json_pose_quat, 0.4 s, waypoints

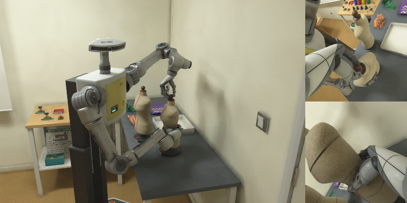R 359 317 198, -63 77 -7, 77 63 0, 88, tips 10 -5 134, 25 99 135, 6 100 135, -11 104 132. L 344 328 425, 35 2 -94, 93 7 35, 23, tips 15 -29 134, 25 -68 135, 6 -68 135, -11 -46 60. Base. Camera 893 -1259 985, -37 86 -34, 92 39 0
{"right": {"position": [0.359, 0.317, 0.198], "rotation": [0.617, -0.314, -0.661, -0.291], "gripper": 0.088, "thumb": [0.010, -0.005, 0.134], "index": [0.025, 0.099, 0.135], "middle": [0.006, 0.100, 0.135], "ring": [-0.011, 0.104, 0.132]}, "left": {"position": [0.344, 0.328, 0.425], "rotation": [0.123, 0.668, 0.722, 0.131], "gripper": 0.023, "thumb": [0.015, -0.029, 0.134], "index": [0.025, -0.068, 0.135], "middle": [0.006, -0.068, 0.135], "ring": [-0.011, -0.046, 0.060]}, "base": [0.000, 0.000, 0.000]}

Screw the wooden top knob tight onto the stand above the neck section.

{"right": {"position": [0.357, 0.317, 0.198], "rotation": [0.617, -0.313, -0.661, -0.291], "gripper": 0.073, "thumb": [0.008, 0.017, 0.136], "index": [0.025, 0.082, 0.135], "middle": [0.006, 0.090, 0.135], "ring": [-0.011, 0.101, 0.132]}, "left": {"position": [0.345, 0.333, 0.425], "rotation": [0.166, 0.916, 0.358, 0.067], "gripper": 0.008, "thumb": [0.016, -0.051, 0.128], "index": [0.024, -0.056, 0.131], "middle": [0.007, -0.056, 0.130], "ring": [-0.011, -0.046, 0.061]}}
